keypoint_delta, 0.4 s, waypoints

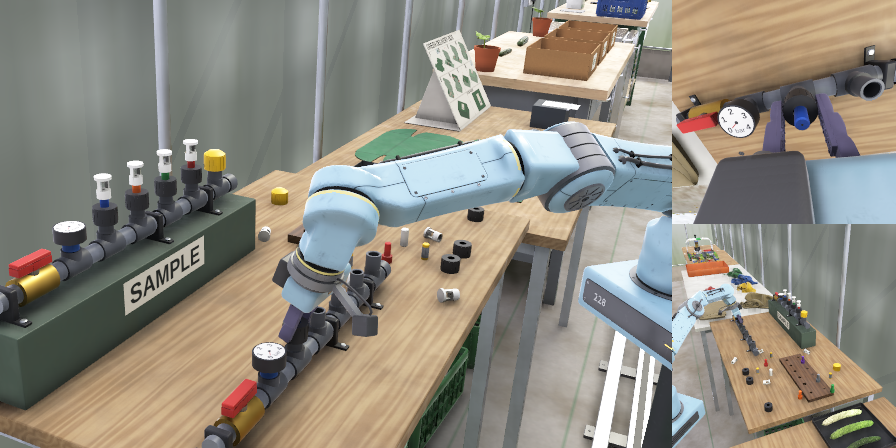R -35 487 839, -30 94 15, 45 0 89, 32. Base. Camera 571, 2 37 93, 100 -5 0

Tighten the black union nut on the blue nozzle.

R500500500493500486506500514 B500500500
